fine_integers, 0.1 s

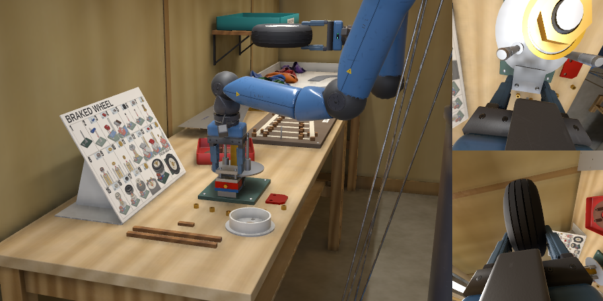R 334 -493 401, 100 5 0, 0 0 -100, 68. L 485 38 93, -1 -8 -100, -100 9 0, 60. Camera 179 1456 556, 21 -94 -28, -98 -21 -1
33436,-49254,40095,-12364,11724,-11711,6777,48500,3777,9305,20846,-22724,836,5964

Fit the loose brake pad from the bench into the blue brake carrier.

33361,-49150,40380,-12171,11521,-11842,5767,48493,3868,8775,20847,-22721,863,4963
